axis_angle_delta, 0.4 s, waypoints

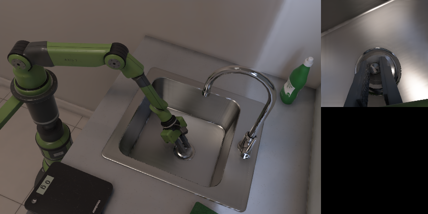R 620 77 746, 65 -14 -75, -22 -98 0, 19. Camera 658 -574 1827, -16 59 -79, 93 36 8

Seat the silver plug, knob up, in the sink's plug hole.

position: -0.1 0.0 -0.2; rotation: 0.39 0.92 0.00 0.7; gripper: 3.0
